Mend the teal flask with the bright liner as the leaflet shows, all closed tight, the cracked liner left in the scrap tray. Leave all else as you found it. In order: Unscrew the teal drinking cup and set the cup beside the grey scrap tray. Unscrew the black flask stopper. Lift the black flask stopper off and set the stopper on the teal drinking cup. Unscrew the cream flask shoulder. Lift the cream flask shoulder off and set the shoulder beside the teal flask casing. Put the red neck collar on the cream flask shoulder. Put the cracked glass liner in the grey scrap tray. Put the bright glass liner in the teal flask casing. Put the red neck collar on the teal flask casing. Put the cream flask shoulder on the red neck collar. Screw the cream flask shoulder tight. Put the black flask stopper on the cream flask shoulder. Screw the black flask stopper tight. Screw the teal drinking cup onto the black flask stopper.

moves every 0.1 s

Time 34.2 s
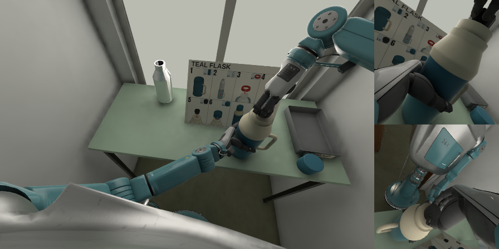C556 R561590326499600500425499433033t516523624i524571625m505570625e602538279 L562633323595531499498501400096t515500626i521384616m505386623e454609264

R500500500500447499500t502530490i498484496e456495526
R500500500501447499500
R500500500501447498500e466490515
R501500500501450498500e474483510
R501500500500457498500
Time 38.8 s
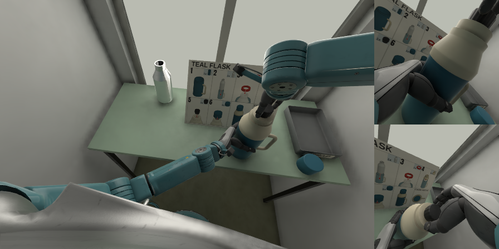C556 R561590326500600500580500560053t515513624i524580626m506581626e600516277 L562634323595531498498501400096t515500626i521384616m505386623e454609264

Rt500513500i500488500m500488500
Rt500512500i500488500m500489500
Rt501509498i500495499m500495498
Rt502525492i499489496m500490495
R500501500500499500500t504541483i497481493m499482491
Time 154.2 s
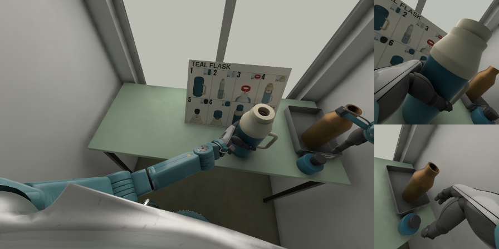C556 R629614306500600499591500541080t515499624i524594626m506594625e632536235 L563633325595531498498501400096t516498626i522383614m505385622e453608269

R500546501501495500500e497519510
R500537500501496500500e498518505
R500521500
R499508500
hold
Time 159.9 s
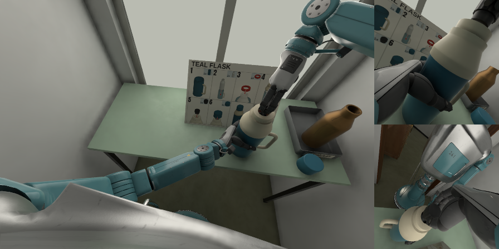C556 R562585328500600499434500425033t515523624i524571625m506570625e595532283 L563634325595531498498501400096t516498626i522383614m505385622e454608269

Lt498454496i501512505m498533503
R500501501
R500505501
R500509502
R500511502
R500510501
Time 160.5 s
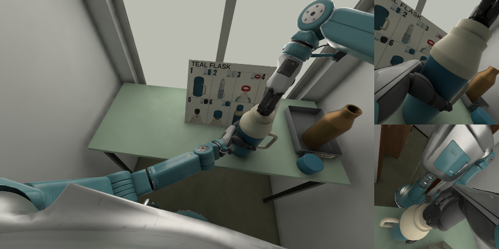C556 R562589328500600499434500425033t515523624i524571625m506570625e594534284 L563634325595531498498501400096t516498626i522383615m505385622e454608269

hold
hold
R501502501501514500500
R501502501501529500500e527498484
R501502500501541500500
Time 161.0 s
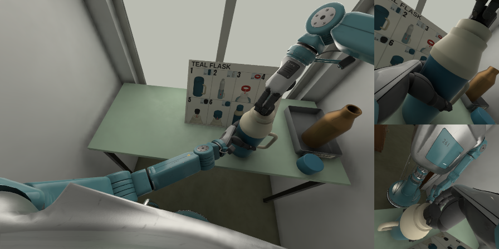C556 R562589329500600500416500445033t515523624i524571625m507570625e599534281 L563634325595531498498501400096t516498626i522383614m505385622e454608269

R501502500500548500500e540494469
R501502500500552501500
R502502500500553501500
R502502500500553500500e528485466
R502502500500551500500
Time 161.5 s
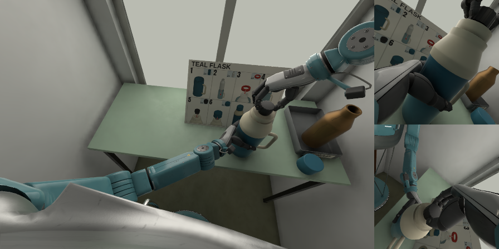C556 R562589329501600500406501534033t515523624i524571625m507570625e618529264 L563633325595531498498501400096t516498626i522383614m505385622e454608269

R501502500501544501500e512473478
R501502500501537501500e501467487
R501502500500533500500
R501502499500531500500e491470498
R501502499500530500500e495485499
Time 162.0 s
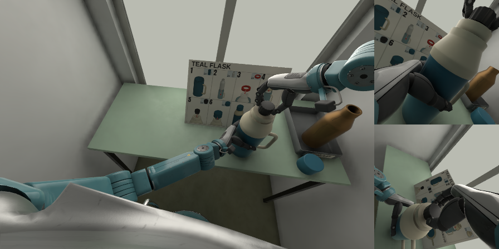C556 R562589328500600500445500584033t515523624i524571625m507570625e618513258 L563633325595531498498501400096t516498626i522383614m505385622e454608269

R500502499499529500500e501501500
R500502499499531500500e503516504
R500502499500540500500
R500502499500548500500
R500502500500552500500
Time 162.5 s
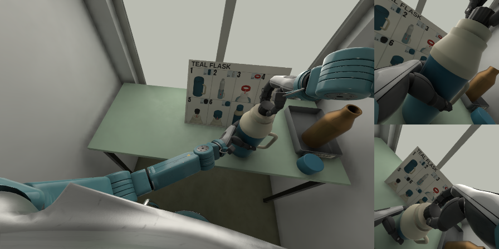C556 R562590328500600500512500599033t515523624i524571625m507570625e616516261 L563633325595531498498501400096t516498626i522383614m505385622e453608269

R500502500500553500500
R500502500500553499500e465500535
R499501500500552499500
R499501500500552499500e460500530
R500501500500553500500e460500526
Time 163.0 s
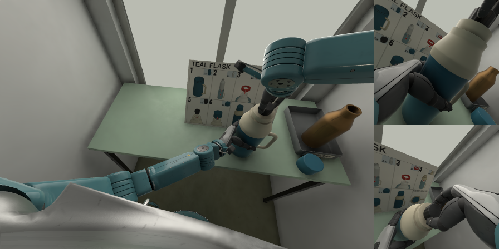C556 R562590328500600501588500548033t515523624i524571625m507570625e599517278 L563634325595531498498500400096t516498626i522383614m505385622e454608269

R500501500499553500500
R499501500499551500500
R499501500499544500500e476511514
R499501500500534500500
R500501500500519500500
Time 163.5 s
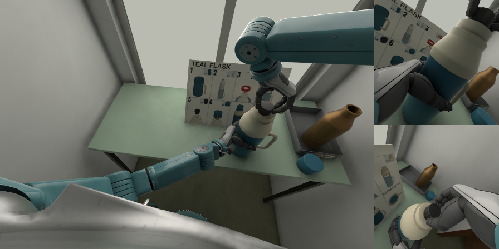C556 R562590328500600501596500474033t515523624i524571625m507570625e586521286 L563634325595531498498500400096t516498626i522383614m505385622e454608269

hold
R500501500500501500500
hold
Rt504533489i498482495m499485495
Rt501516496i499491498m500493498
R500501500499499500500t500499500i499500500m501500500
R500501501499498500500i499501500m500501500
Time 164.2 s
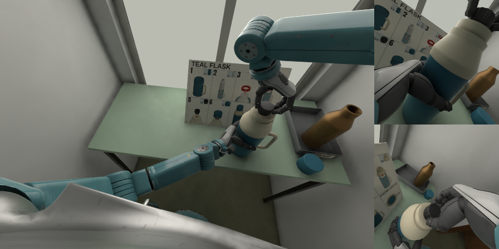C556 R562590328500600500596500472035t516521624i524572625m507571625e585522286 L563634325595531498498501400096t516498626i522383614m505385622e454608269

R500501501500497500500t500499500i500502500m500502500
R500501500500489500500t500499500i500502500m500502500
R501500500500477500500t500497500i500503500m500503500
R501500501500465500500t500491500i500509500m500509500
R501500501500455500500t500492500i500508500m500508500e523487486
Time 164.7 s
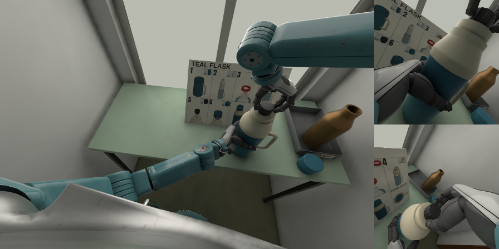C556 R562590328500600500600500503045t515517624i524577625m507576625e589520284 L563634325595531498498500400096t516498626i522383614m505385622e454608269

R501500501500450500500t500495500i500504500m500505500
R500499501500449501500t500499500m500501500e531489478
R500500501500449501500
R500500500500449500500
R501500500500449500500e536499468
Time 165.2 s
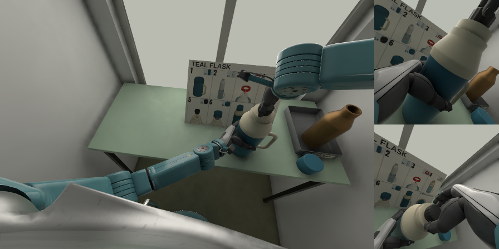C556 R562590328500600500557500582054t515512624i524581625m507581625e606516272 L563634325595531498498500400096t516498626i522383614m505385622e454608269

R501500500500449500500
R501500501500450501500
R501501501499452501500e523503473
R501501501499456501500e511493482
R501499501500463501500
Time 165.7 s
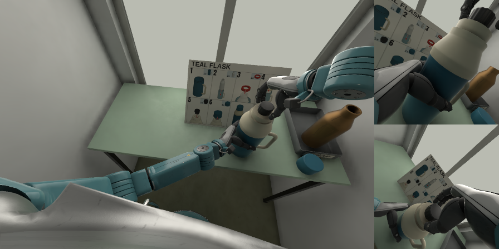C556 R561590328501600499472501596054t515512624i524581625m507581625e618515259 L562634325595531498498500400096t516498626i522383614m505385622e453608269

R501499502501468501500
R501500502501469500500e509519496
R501500502500467500500e509536501
R501501501500465500500e507544504
R500500500500462500500e500543510
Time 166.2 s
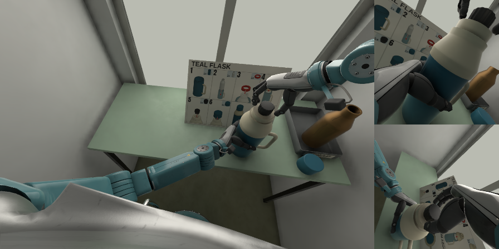C556 R562590329500600500423500564054t515512624i524581625m507581625e622526258 L562633325595531498498500400096t516498626i522383614m505385622e453608269

R501500500500456500500
R501501500500451500500
R500501501500449500500
R499500501500448499500
R499500501500448499500e461502537
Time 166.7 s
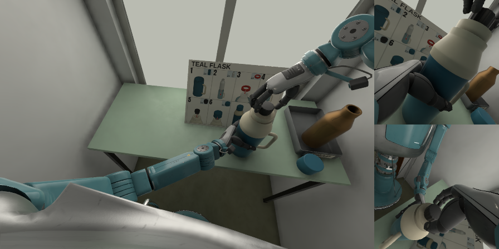C556 R562590328500600500401500483054t515512624i524581625m507581625e612538271 L562633325595531498498500400096t516498626i522383614m505385622e453608269

R499501500500450499500
R500500501500457499500e462494527
R500500501500467499500
R501500501500482498500
hold
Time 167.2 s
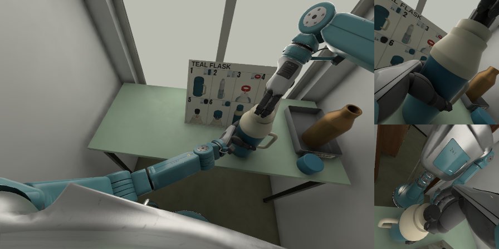C556 R562590328499600500433499426054t515512624i524581625m507581625e595538283 L563633325595531498498500400096t516498626i522383614m505385622e454608269

hold
Lt500454496i500512505
hold
hold
Rt500504500i500496500m500496500
Rt500510500i500490500m500491500
